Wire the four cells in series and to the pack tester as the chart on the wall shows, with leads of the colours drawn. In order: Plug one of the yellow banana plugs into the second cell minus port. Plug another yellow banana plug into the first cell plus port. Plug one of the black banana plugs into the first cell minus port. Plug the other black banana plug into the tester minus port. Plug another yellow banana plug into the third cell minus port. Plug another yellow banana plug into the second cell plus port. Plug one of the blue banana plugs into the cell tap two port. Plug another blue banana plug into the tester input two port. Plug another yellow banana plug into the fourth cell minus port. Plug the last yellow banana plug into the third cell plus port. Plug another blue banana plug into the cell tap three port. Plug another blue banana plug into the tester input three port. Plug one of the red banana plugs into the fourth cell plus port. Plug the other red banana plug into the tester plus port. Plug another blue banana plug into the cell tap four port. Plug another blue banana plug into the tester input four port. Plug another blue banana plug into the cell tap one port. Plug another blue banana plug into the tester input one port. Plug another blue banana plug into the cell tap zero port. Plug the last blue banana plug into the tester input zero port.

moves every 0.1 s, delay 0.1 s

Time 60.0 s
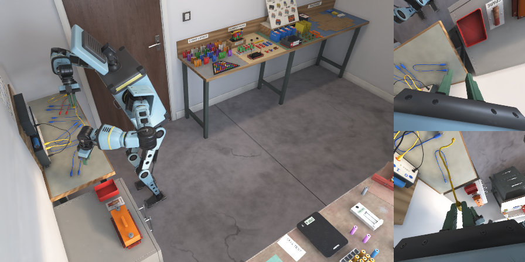C543 R297765600507582443599500512012e257731699 L337801517474596502490500401030e428754515

R439498520500540500500e504490529
R434500526500541500500e504493530
R433500530500541500500e504495527
R434501533500540500500
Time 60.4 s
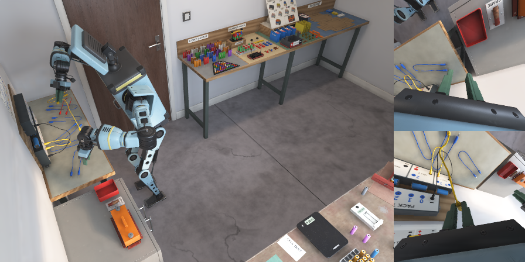C543 R270764611474581448589499454012e259728711 L336801517474596502490500401030e428754515

R440507533501539500500
R448516531501536500500
R459530525501525501500
R468543518500514501500e496518510
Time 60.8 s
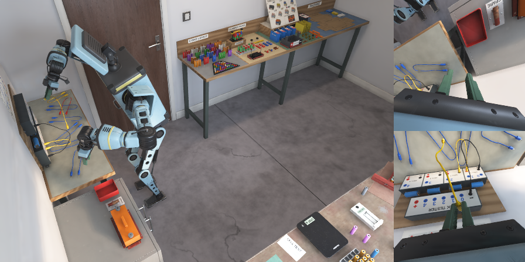C543 R250769623454582465559499419012e259729716 L337801517474596502490500401030e428754515

R476553512
R481558510500502500500
R485561508500500500500
R486560507e496528506
